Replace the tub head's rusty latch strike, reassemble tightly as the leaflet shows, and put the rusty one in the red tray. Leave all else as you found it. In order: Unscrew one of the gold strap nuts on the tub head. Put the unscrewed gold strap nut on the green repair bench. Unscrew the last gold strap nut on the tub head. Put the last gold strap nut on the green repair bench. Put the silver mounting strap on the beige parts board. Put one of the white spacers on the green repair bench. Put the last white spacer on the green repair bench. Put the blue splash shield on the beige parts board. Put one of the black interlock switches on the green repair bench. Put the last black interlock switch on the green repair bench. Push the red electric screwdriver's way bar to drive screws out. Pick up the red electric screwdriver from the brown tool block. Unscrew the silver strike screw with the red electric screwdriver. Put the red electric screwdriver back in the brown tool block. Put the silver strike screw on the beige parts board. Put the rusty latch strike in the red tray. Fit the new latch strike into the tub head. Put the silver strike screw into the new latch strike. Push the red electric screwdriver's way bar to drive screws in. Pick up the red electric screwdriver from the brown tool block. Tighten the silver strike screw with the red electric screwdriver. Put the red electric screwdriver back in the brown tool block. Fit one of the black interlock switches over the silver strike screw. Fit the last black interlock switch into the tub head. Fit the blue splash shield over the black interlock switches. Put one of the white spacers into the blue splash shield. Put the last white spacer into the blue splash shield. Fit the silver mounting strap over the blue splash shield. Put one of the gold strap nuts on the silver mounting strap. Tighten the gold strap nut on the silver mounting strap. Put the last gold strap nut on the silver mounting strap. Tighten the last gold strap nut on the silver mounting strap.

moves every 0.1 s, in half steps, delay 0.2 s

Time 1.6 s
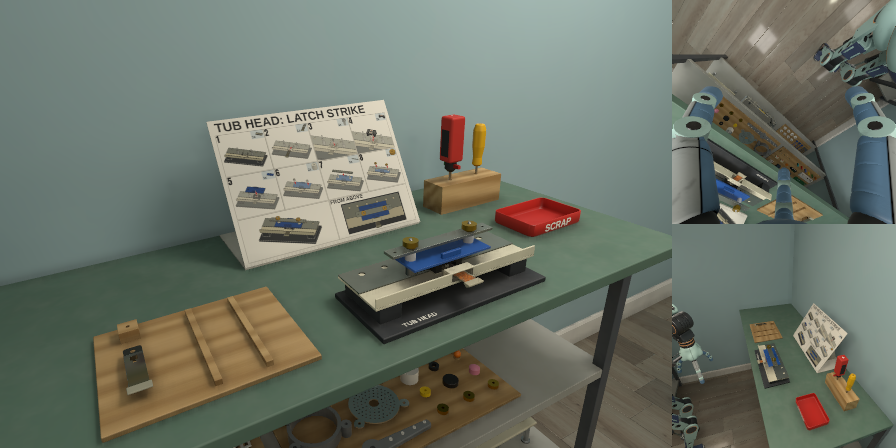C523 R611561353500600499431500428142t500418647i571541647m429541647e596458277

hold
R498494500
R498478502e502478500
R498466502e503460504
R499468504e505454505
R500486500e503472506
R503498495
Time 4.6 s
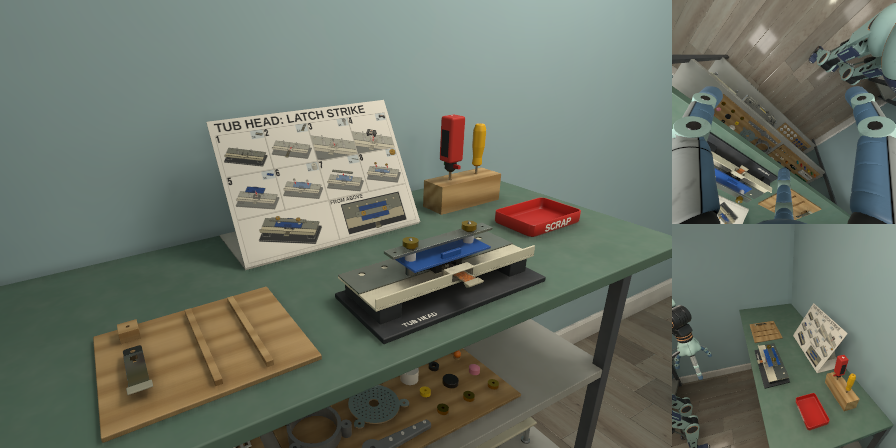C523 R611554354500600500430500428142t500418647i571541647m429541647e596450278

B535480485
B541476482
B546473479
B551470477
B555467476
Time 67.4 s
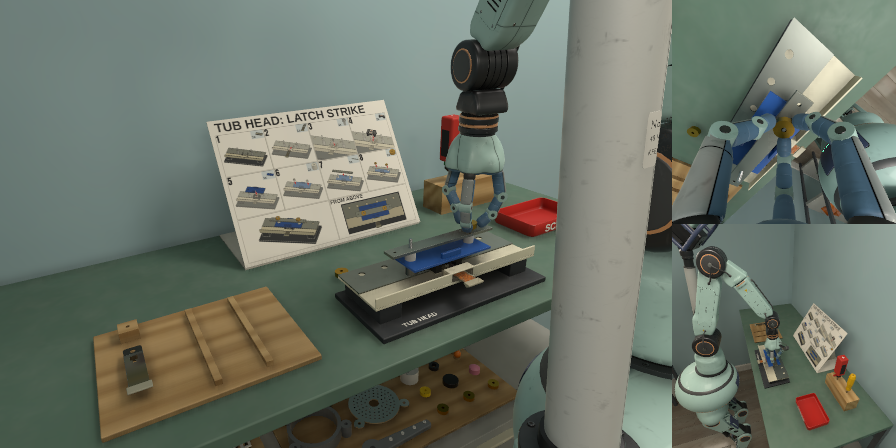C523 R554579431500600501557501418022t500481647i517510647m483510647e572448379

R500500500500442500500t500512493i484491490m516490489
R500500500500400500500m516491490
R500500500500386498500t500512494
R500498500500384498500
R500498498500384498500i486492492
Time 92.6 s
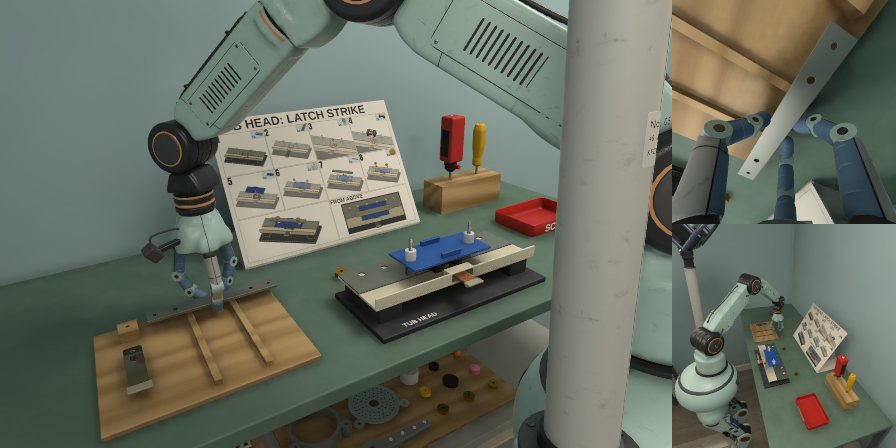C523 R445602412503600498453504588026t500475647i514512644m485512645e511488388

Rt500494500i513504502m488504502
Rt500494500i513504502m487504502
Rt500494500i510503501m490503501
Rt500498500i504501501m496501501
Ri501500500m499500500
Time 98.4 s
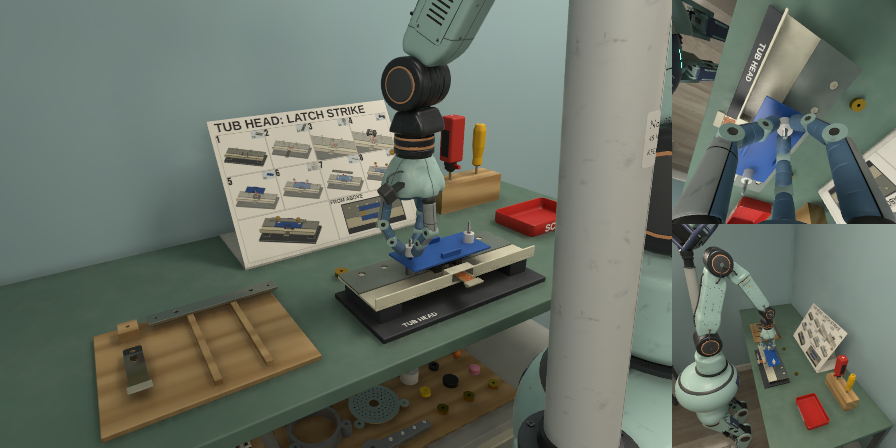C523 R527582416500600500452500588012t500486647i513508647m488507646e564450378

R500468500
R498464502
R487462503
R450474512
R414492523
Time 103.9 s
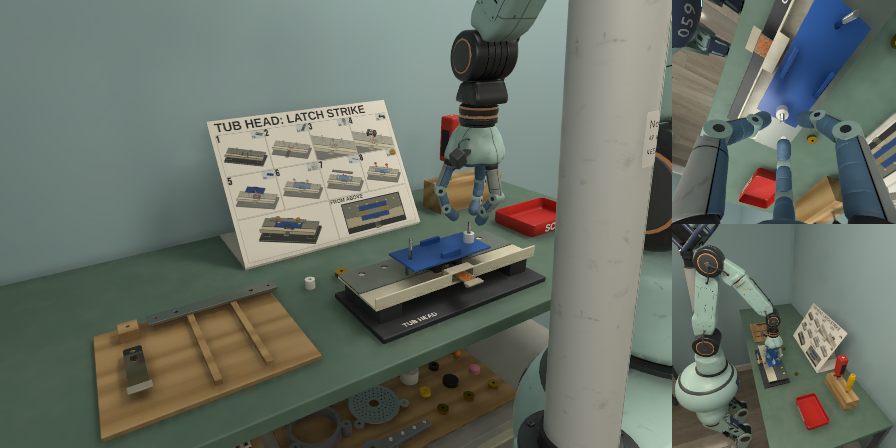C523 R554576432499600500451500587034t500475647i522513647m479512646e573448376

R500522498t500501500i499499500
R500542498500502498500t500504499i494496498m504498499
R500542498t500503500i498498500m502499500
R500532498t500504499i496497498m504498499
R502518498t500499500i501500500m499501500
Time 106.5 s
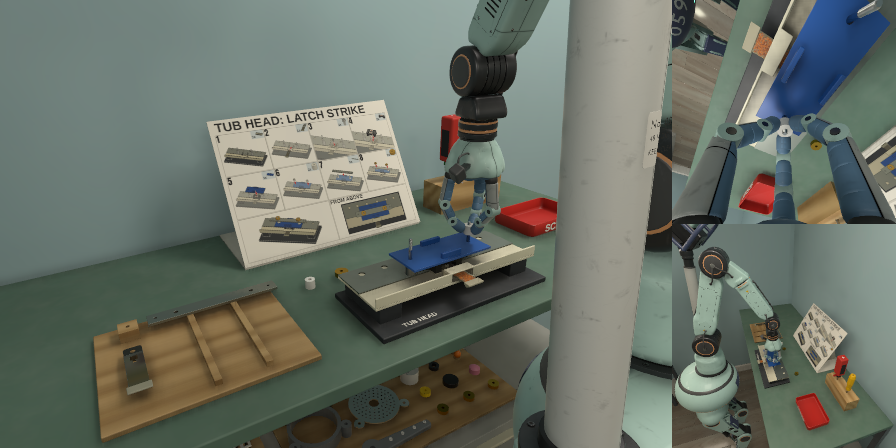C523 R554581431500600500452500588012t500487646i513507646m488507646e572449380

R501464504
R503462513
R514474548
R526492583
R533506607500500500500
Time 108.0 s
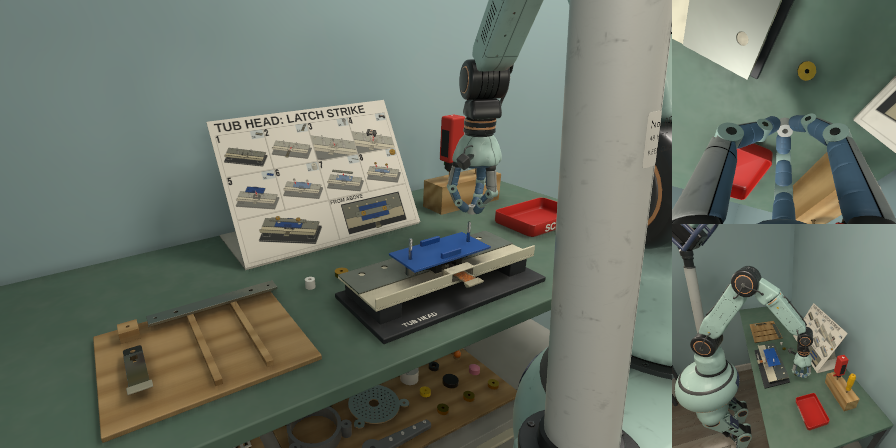C523 R567592473500600499452500588012t500487646i513508646m488507646e573466413

hold
hold
hold
R502510498
R503520496
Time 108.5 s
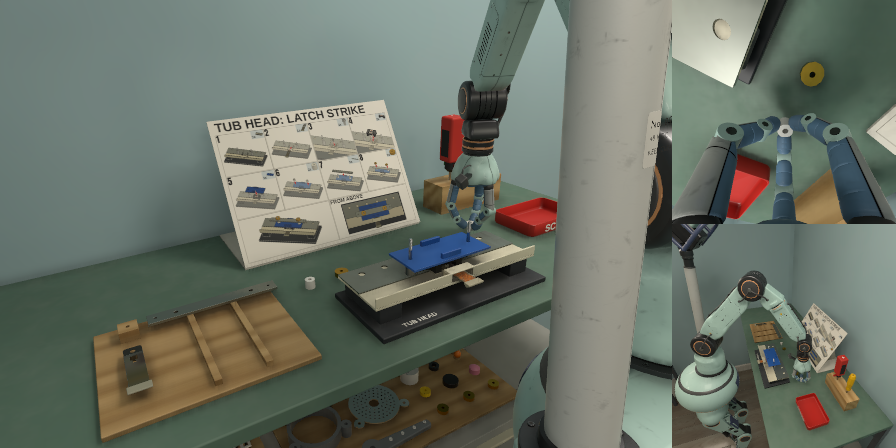C523 R567599473500600500452500588012t500487646i513507646m488507646e572469417

R500522498
R500516500t500506498i491495496m508496496
R500508500t500502500i497498499m503499499
Rt500499500i501500500m499501500
Rt500497500i503501500m497502500
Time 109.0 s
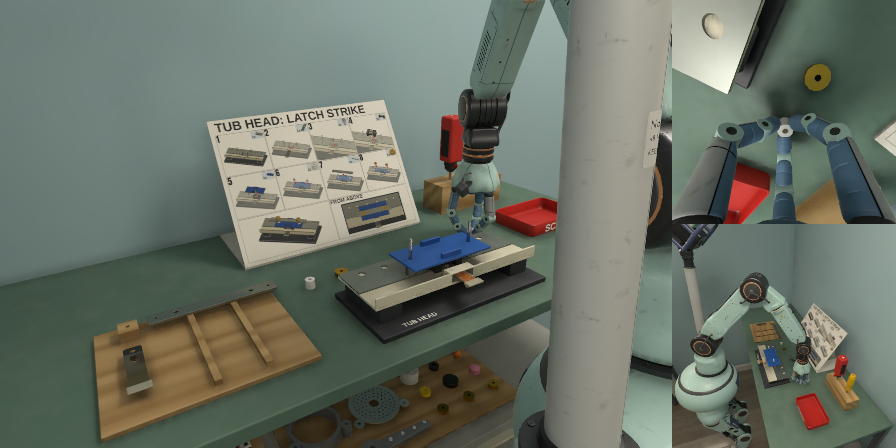C523 R567603473500600500452500588012t500487646i513507647m488507646e572471419

Rt500495499i504502499m496503499
Rt500493500i505503500m494503500
Ri504503500
Ri502502500
hold
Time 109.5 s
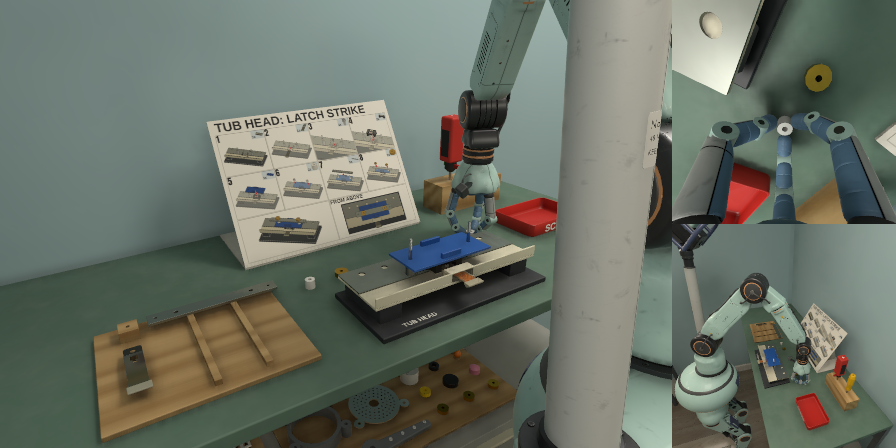C523 R568603473500600500452500588024t500480646i518510647m483510646e572471419

hold
R500478500
R500454500
R499432496
R495418493
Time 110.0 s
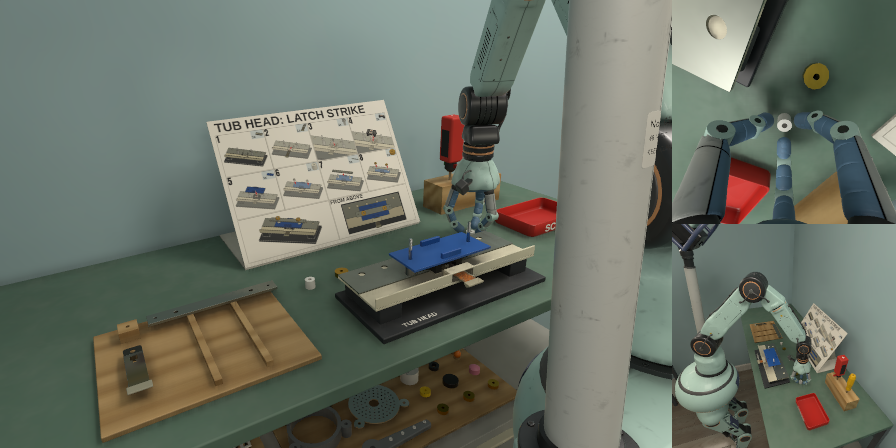C523 R567600473500600500452499588028t500478647i519511647m481511647e572470418

R487414483
R478420469
R462432447498498500500
R450446428
R440466416
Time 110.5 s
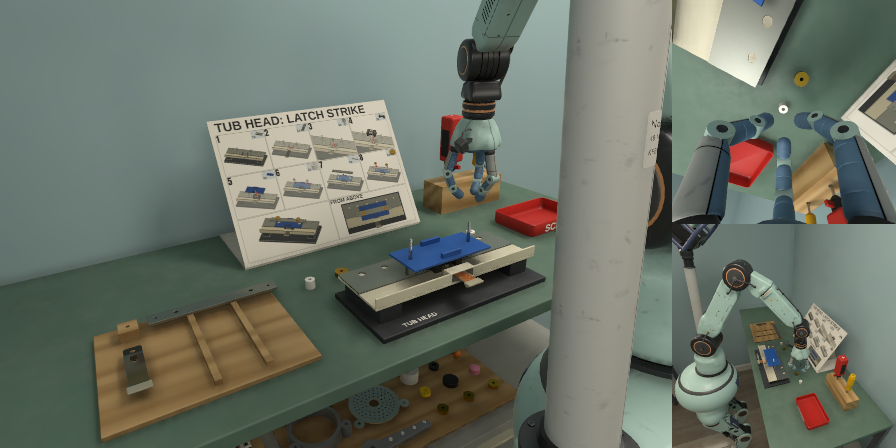C523 R562577466500600501452499588028t500478647i519511647m481511647e572457399

R435482409
R432490406498500500500
R432494406
R437502411
R445512421
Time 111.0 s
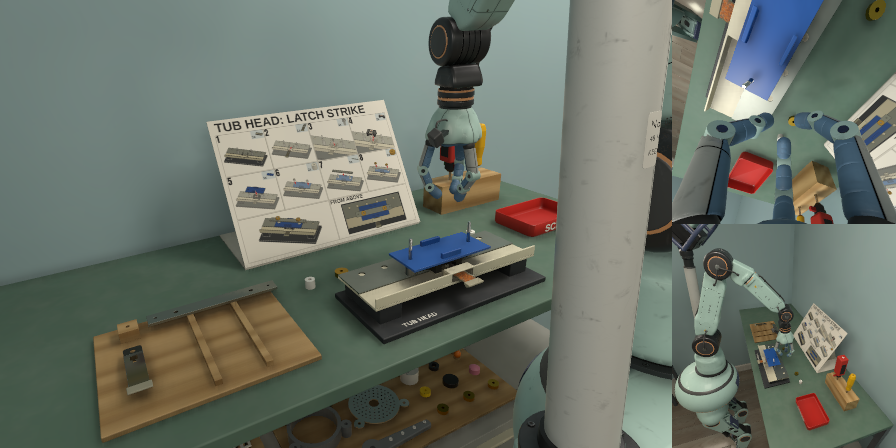C523 R547571444501600501451500587028t500478647i519511647m481511647e570450384

R464526449
R484536480
R496528497
hold
hold
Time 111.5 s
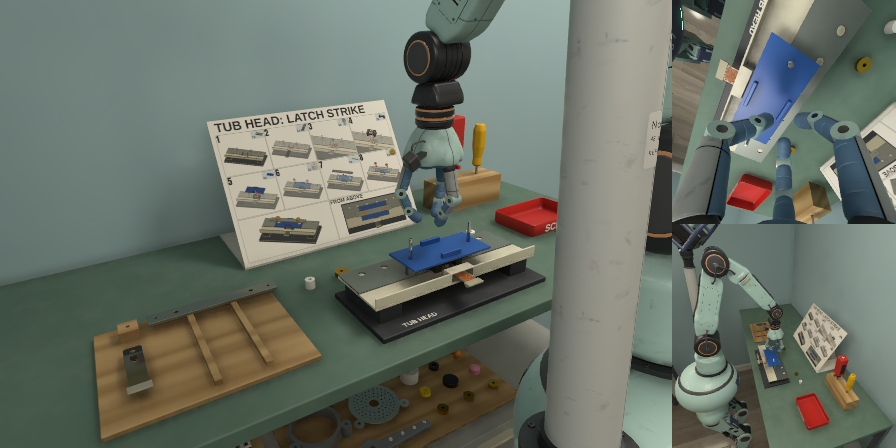C523 R537576430501600500451500587028t500478647i519511647m481511647e568449379

R500500500
R500504502t500501500i499499500m501499500
R500522502t500505498i493496497m507496497
R500538502500502500500t500501500i499499500m502499500
R500540502m500500501
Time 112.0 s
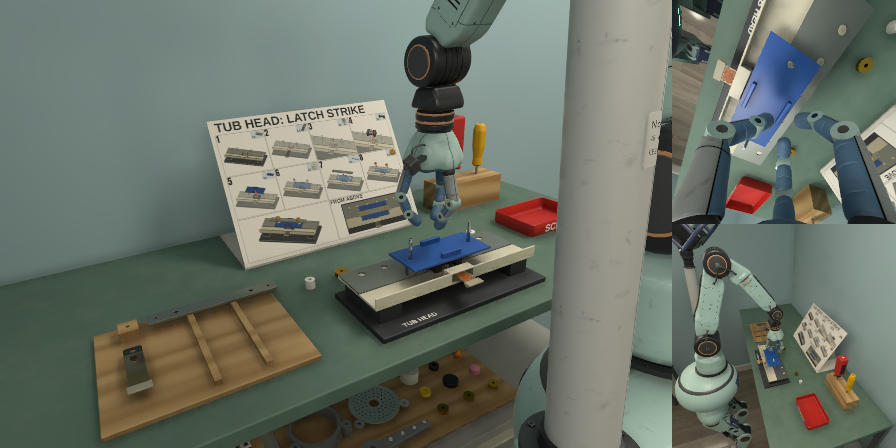C523 R537579430500600500451500587025t500479646i518510646m482510646e567450381

R500532500m497502501
R500518500500500502500
hold
hold
Rt500505500i496498500m504498500
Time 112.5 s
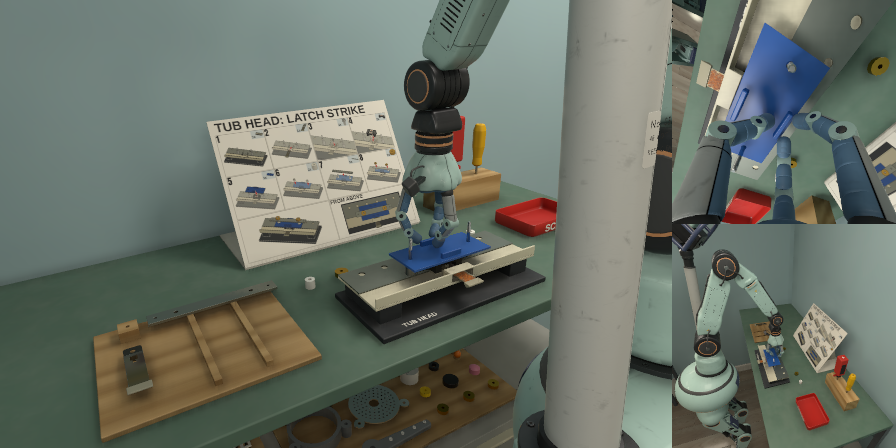C523 R537586430500600500452500588025t500479646i518510646m482510646e564452386

hold
Rt500505500i496498500
Rt500505500i496498500m504498500
Rt500505500i496498500m504498500
Rt500505500i496497500m504498500
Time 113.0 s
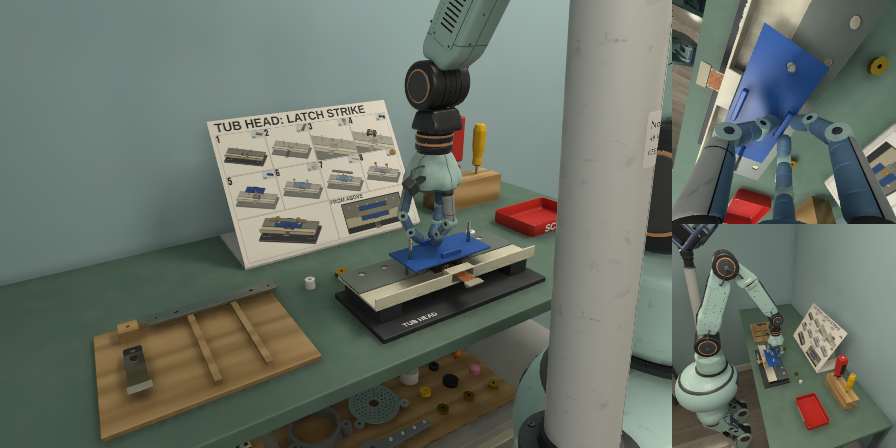C523 R537586430500600500452500588016t500485647i514508647m486508646e564452386

Rt500501500i495497500m504497500
Rt500499500i495497500m502498500
Ri494496499m500500499
Ri494496499m499500500
Rt500506497i494496496m506496497
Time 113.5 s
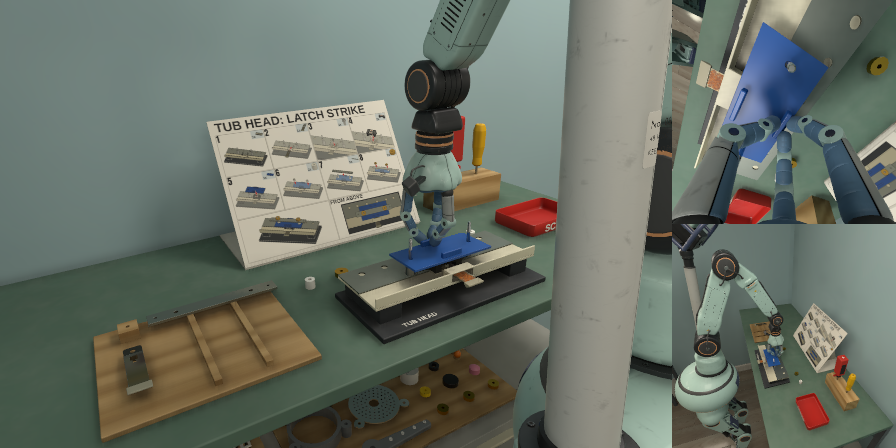C523 R537586430500600500452500588009t500486647i509506648m489507647e564452386

Rt500514493i485490489m516490491
Rt500521488i477485481m524486483
Rt500522488i477485480m523486482
hold
Rt500521488
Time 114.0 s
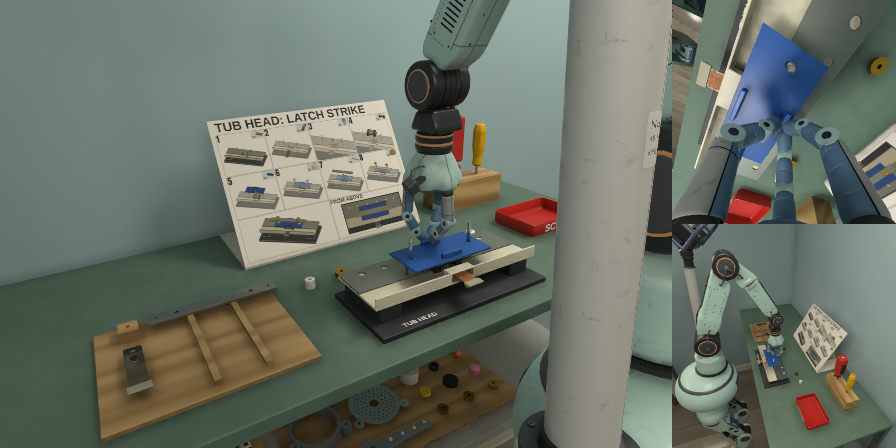C523 R537586430500600500452500588001t500488646i505505646m494505645e564452386

hold
hold
R500482500
R500466500
R500458500
R500456500
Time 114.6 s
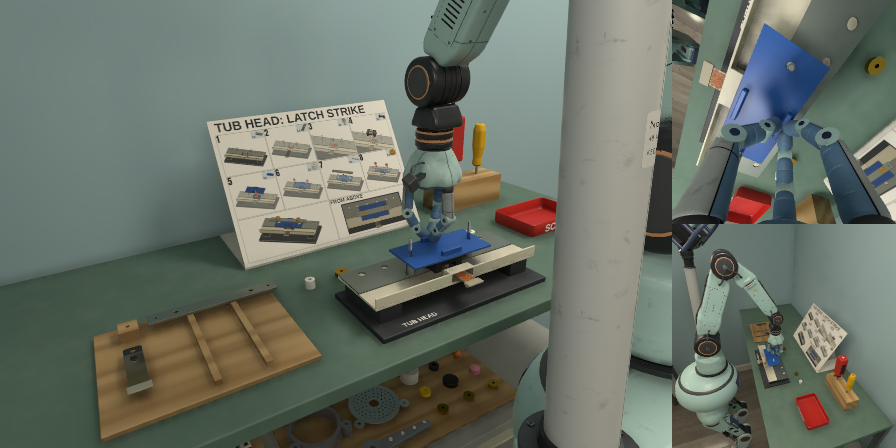C523 R537582430500600500452500588001t500489646i504505645m494505645e566451383

R496450497
R489450492
R458464475
R423482457
R399494446
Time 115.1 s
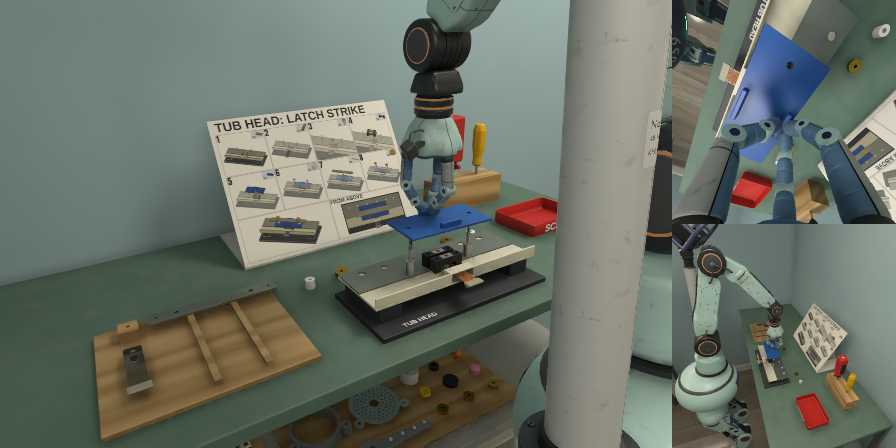C523 R535571429500600500452500588001t500489646i504505645m494505645e570448376

R393500443
R390502440
R388504438
R390504438498500502500
R388504438
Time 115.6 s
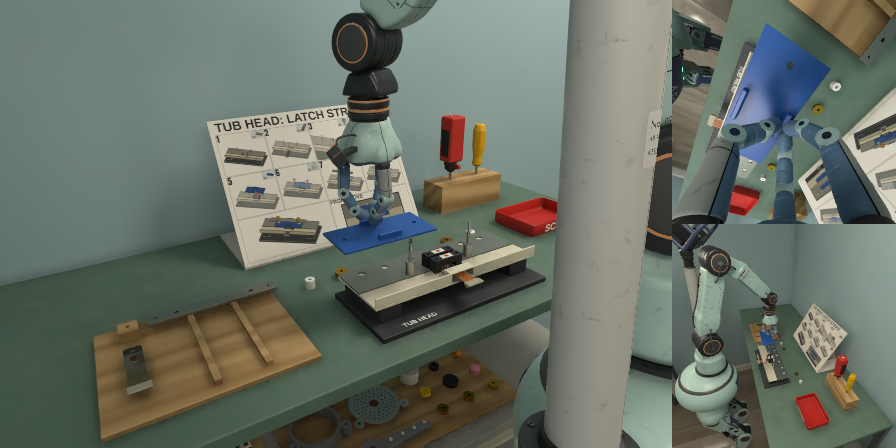C523 R507569414501600501452500588001t500489646i504505645m494505645e563449375

R390504440
R392506439
R392512439
R394522441
R410540451
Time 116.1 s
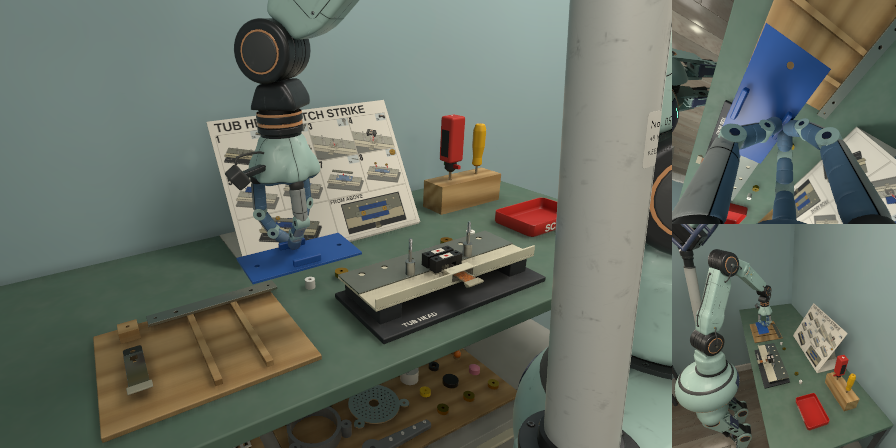C523 R478571397501600500452500588001t500489646i504505645m494505645e546455375

R428560463
R452574476
R471582484
R487572493
R496556499
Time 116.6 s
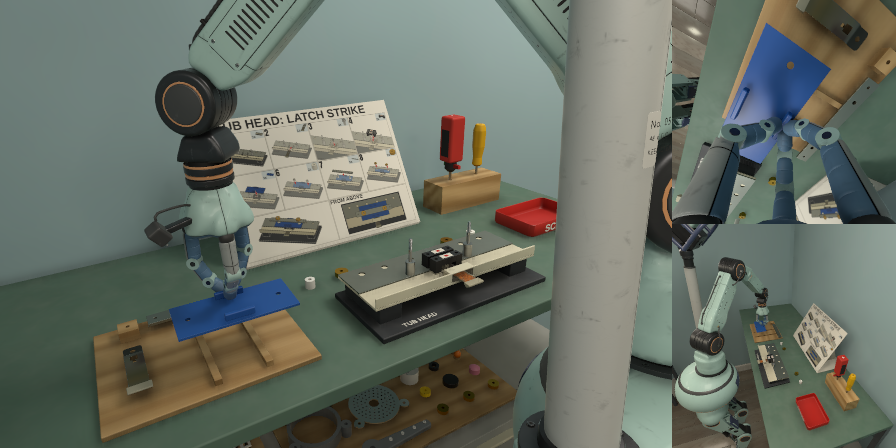C523 R458585387501600500452500588001t500489646i504505645m494505645e526466374

R500530500
hold
hold
R500512500494498499500
R498522498491496496500
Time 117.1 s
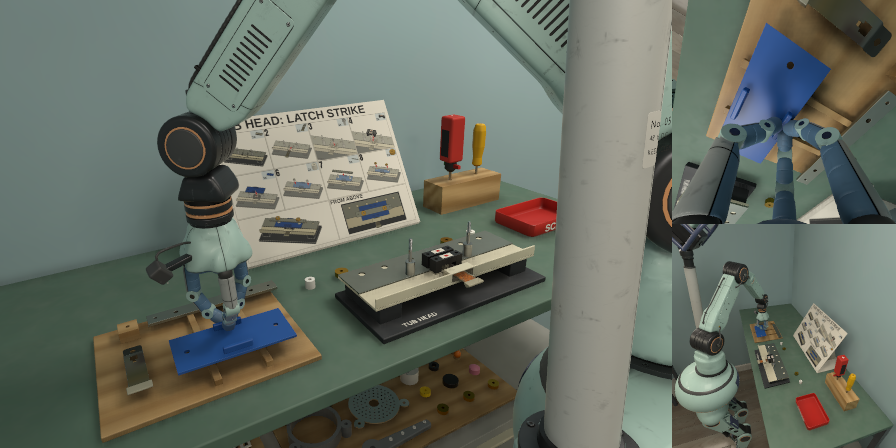C523 R457595386500600500452500588001t500489646i504505645m494505645e520472375

R496522499
R498516500t500516491i483488486m517489487
Rt500505497i494496496m506496496
Rt500499500i501500500m499500500
R500500500t500497500i502501500m497502500
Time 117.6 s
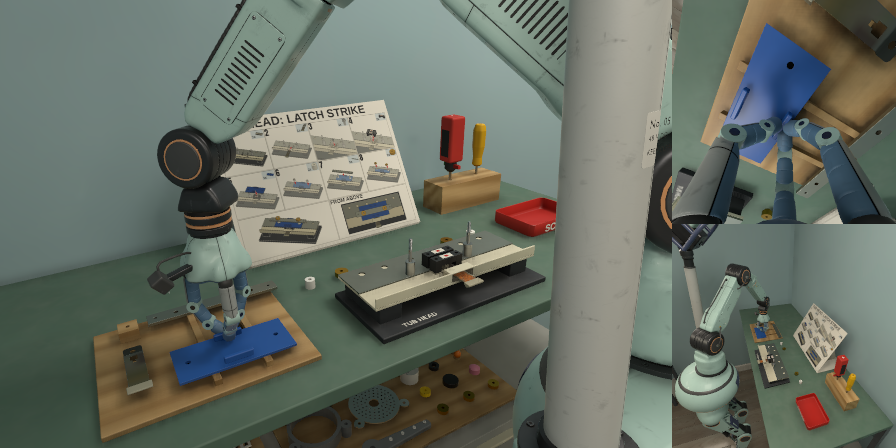C523 R457599386502600496451505587001t500489646i505505646m494505645e517475377

Rt500496500i504502500m496502500
Rt500491500i511505500m492504501
Ri512505500m492504501
Rt500496500i509503501m493503501
hold
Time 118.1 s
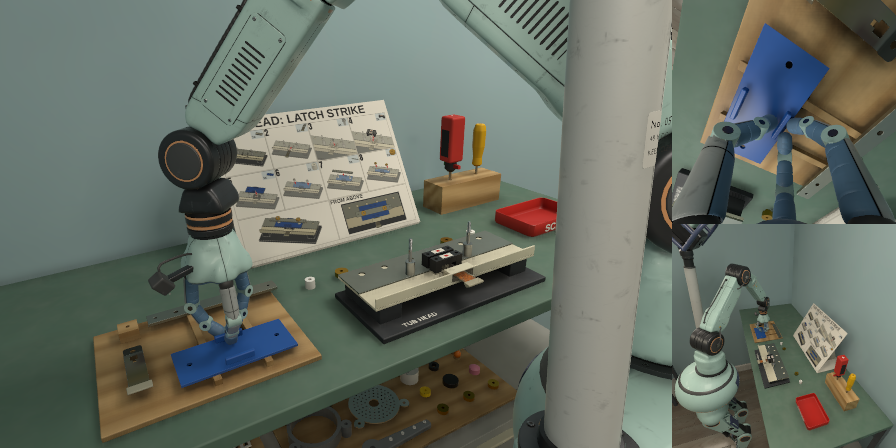C523 R457599386502600496451505587016t500481647i511508646m488508645e517475377

hold
hold
hold
R500476500
R502450500
R510426502
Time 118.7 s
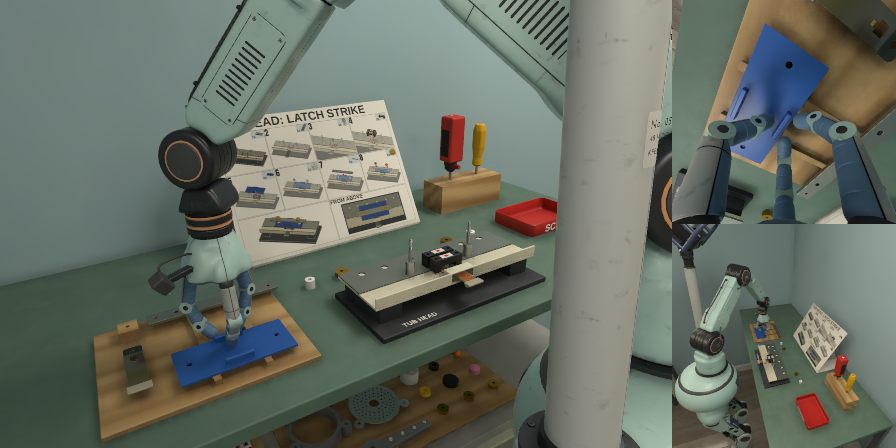C523 R457599386502600496451505587026t500479647i518511647m482511646e517475377

R521414508500498498500t500494500i505503500m494503500
R541416519500488498500t500482500i516509500m484509500
R563428530502476498500t500477500i520512500m480512500
R589452541504466499500
R604476548504458499500m491505500
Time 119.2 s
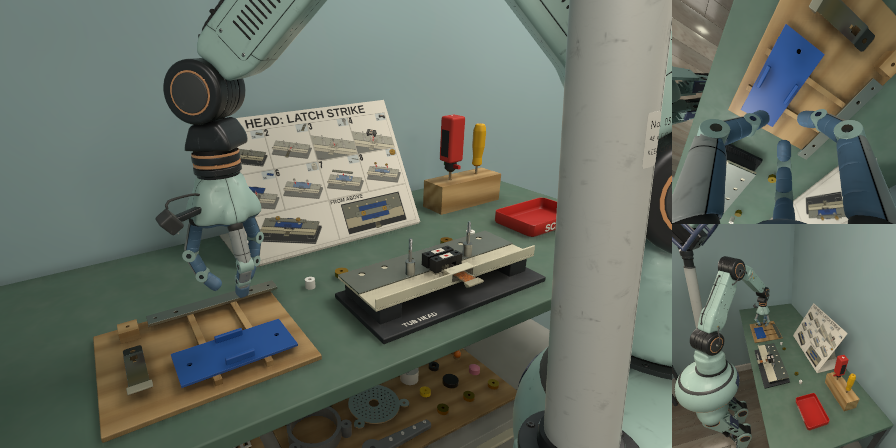C523 R463578389502600497445504584046t500468647i526515647m474515646e529464375

R612492552504456499500
R613498554506458499500
R614498552506460499500i501500500
R616498553504460499500
R614500552504460499500
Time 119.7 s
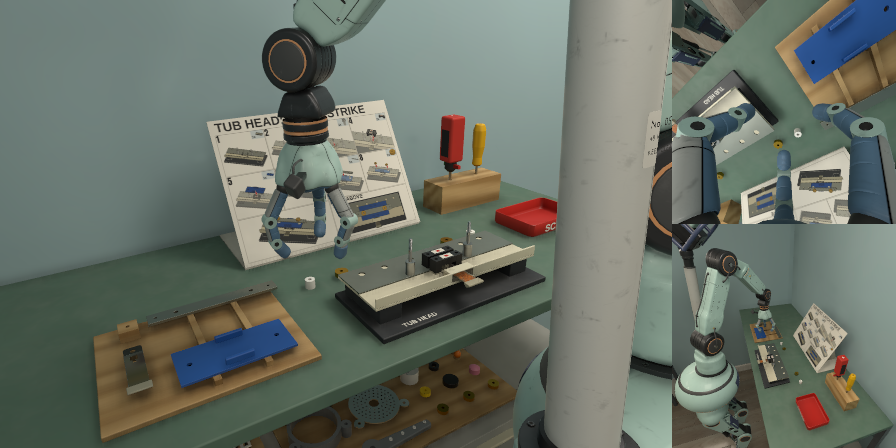C523 R492573402501600502418500557073t500455647i538523647m462522646e550453375

R615500555506458499500
R615498555506458499500
R614500552506460499500
R608508551506460501500
R595518544504464501500
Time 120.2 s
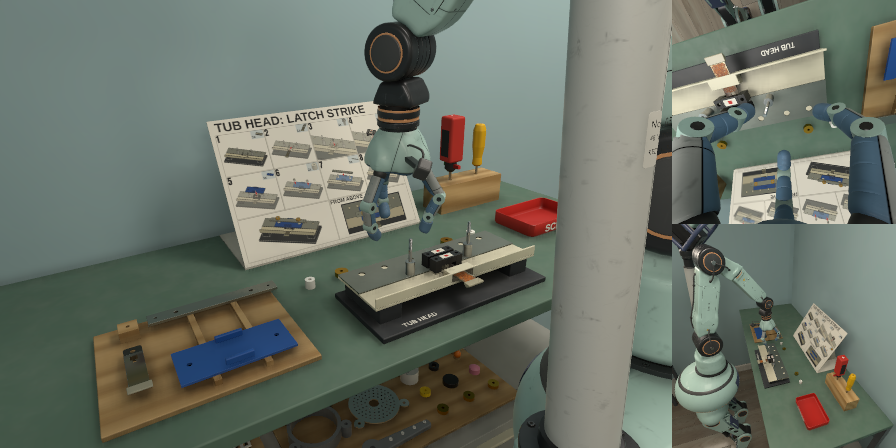C523 R523572417498600505403497522074t500455647i539523647m462522646e568448372

R559532529504478499500
R526542514
R505530503
hold
R502502500
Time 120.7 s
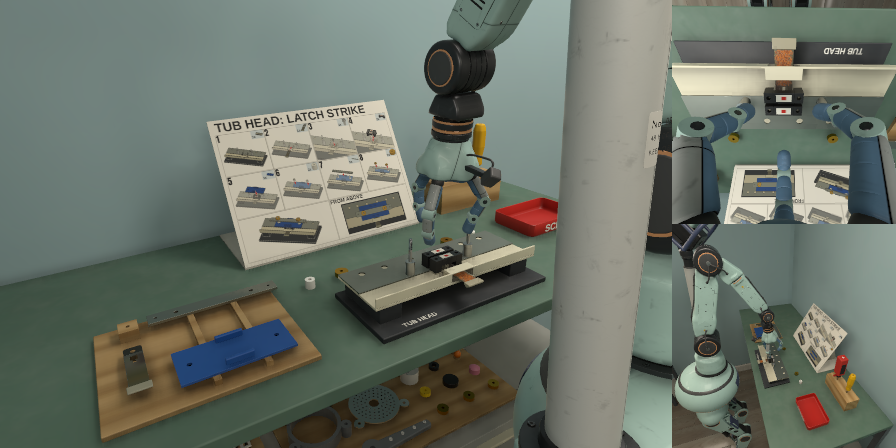C523 R540579424496600507400496501074t500455647i539522647m462522646e571447373

hold
R500502500t500501500i499499500m501499500
R498514502
R500528502498500500500
R500536502
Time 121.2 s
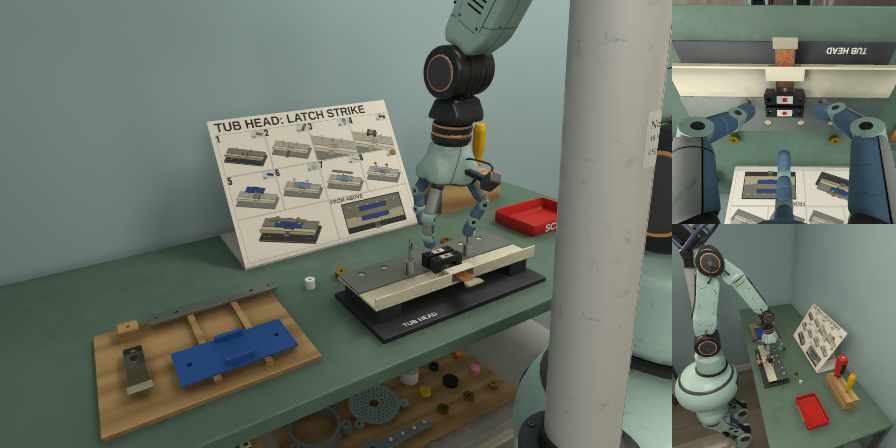C523 R540580424496600508400496501073t500455647i539522647m462522646e571448375

R500538500
R500530500
R500520500
R500510500
hold
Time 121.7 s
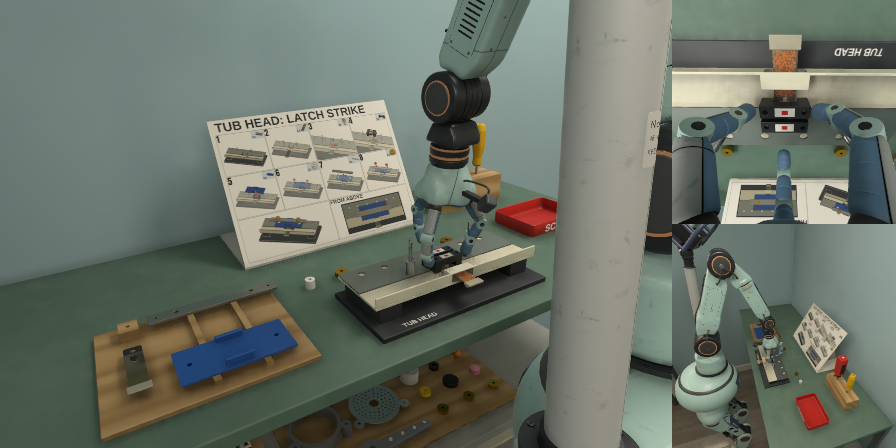C523 R540589425497600507400496501072t500456647i538522647m462522646e566451383

hold
Rt500505500i496498500m504498500
hold
Rt500501500i498499500m501499500
Rt500505499i493496499m506497499
Rt500508498i489494497m510494497
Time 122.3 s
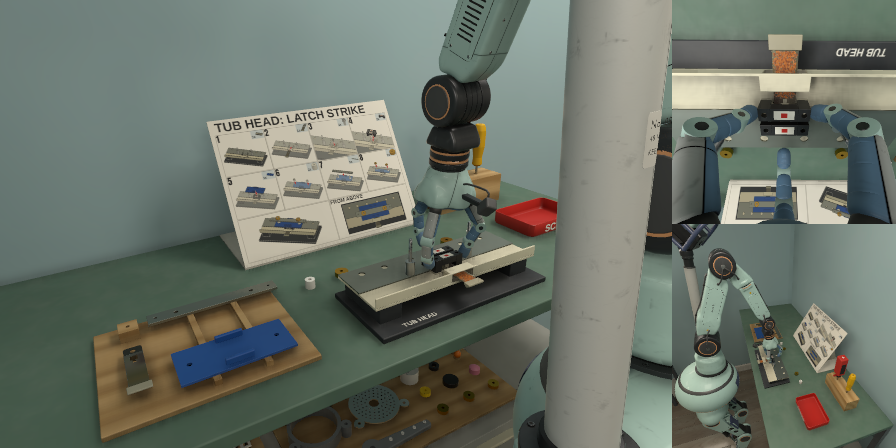C523 R540590425497600507400496501065t500459647i536521647m465520647e565451384

Rt500510498i487493497m512493497
Ri489493497
R500500500t500510498i488491497m506497499
hold
R500500500i489490497
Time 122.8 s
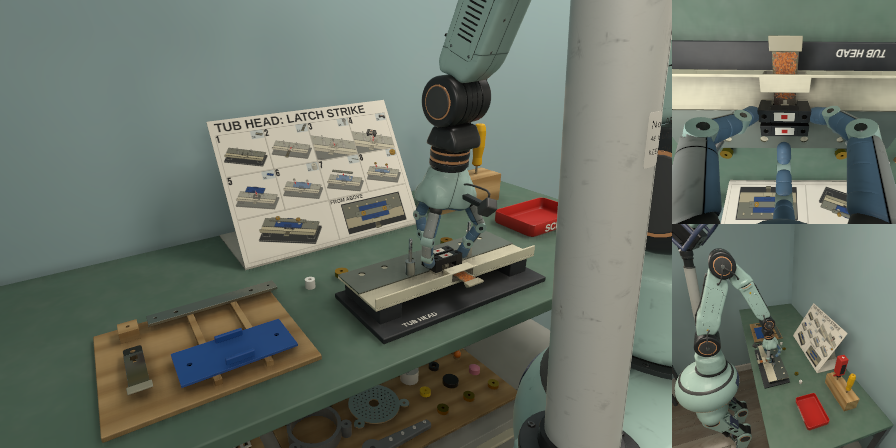C523 R540590424497600507400496501053t500462646i532521646m476513644e565451384

hold
R500500498
hold
hold
R500488500
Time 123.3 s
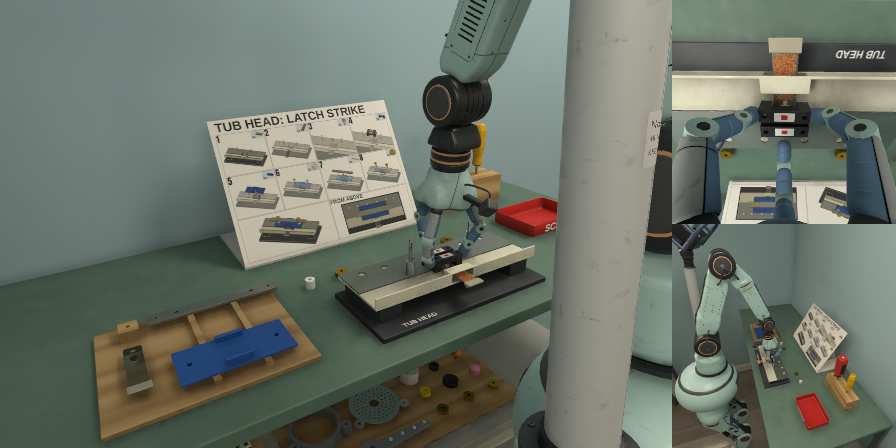C523 R540590424496600507400496501051t500462646i531521646m479512643e565451383

R500474500i491488497
R500466500
R500462500
R495446505
R483432513
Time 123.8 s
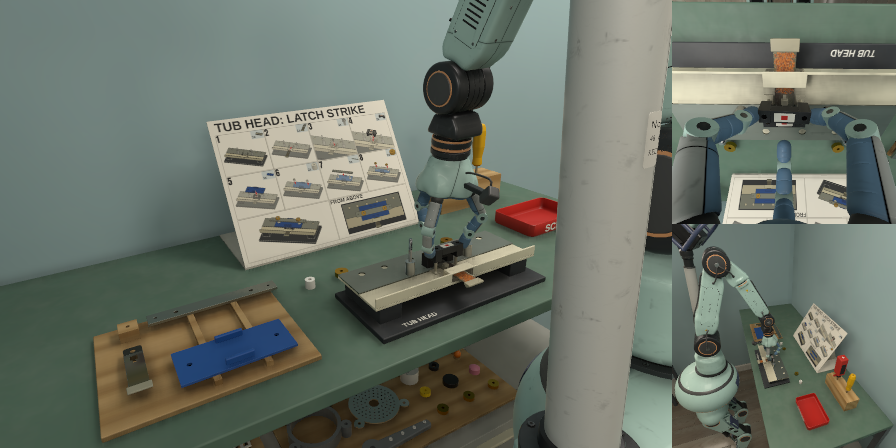C523 R540584424496600507400496501051t500462646i531521646m479512643e568449379

R453450537
R426478562
R408502577i492487497
R406516578
R423538564
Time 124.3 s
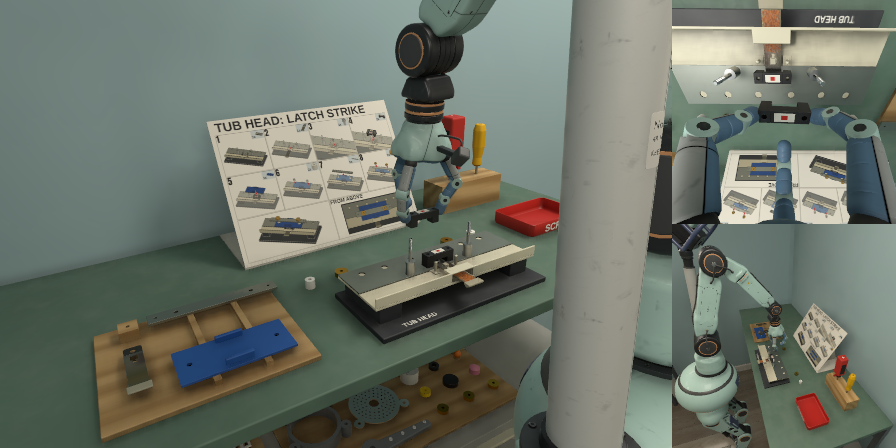C523 R526573436497600507400497502051t500462646i531521646m479512643e565450381

R447560546
R470576526
R487582512
R497572504
R500556500
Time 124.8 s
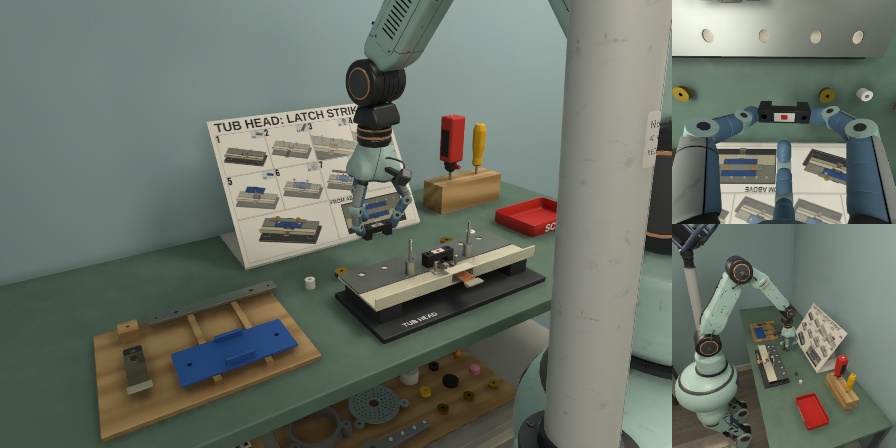C523 R513587447497600506400497502051t500462646i532520647m479512643e553459395

R500530498
R500510498
hold
hold
R500510500502498500500
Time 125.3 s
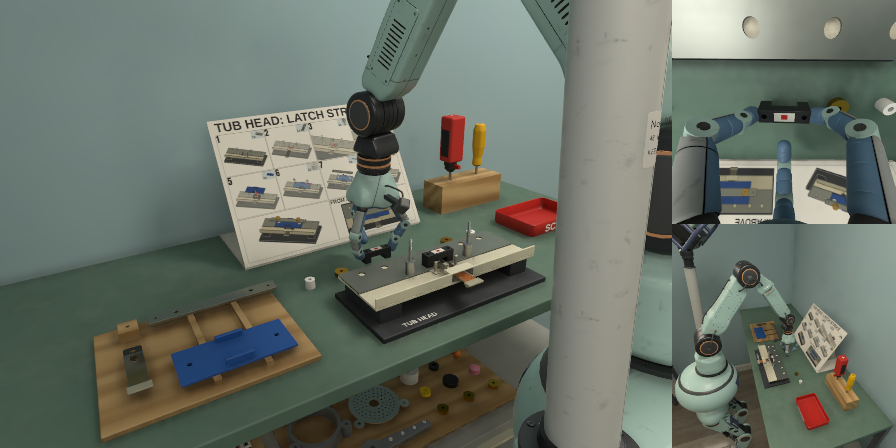C523 R513597447497600507400497501051t500462646i532520647m479512643e548465401

R500520500504496501500i492486497
R500522500
R500516500t500507499i493492498
R500510502t500503499i497497499
Rt500499500i500501500m499501500
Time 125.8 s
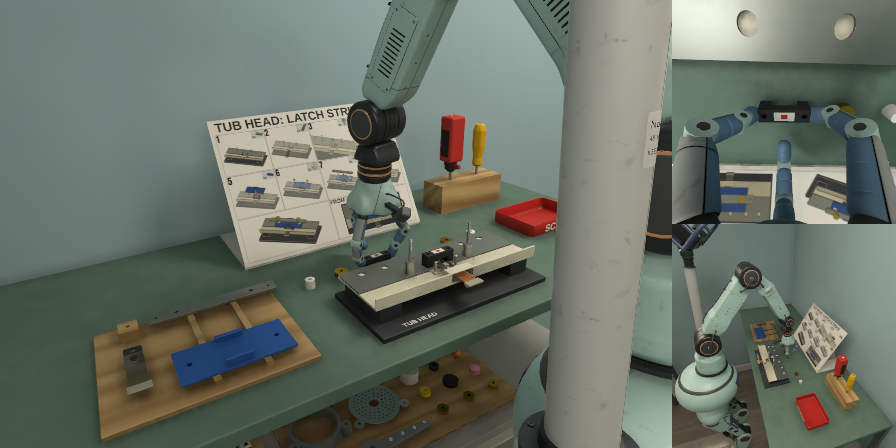C523 R512601447496600508400496500051t500462646i533520647m479512643e547466402

R498500502t500497500i502502500m497502500
R497498504t500495500i504502500m495503501
Rt500493500i506502500m487507502
Rt500496500i504500500m487507503
Rt500499500m489506502
